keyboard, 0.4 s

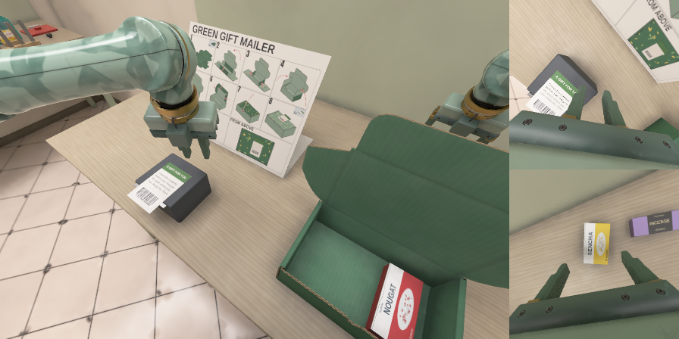R 485 361 400, 21 95 22, 73 0 -69, 92. L -123 316 315, -1 99 17, 100 1 -4, 30. Base. Camera 1228, 0 76 65, 100 0 0

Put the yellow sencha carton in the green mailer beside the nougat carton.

R> d19 f41 w11 i1 e12 l2
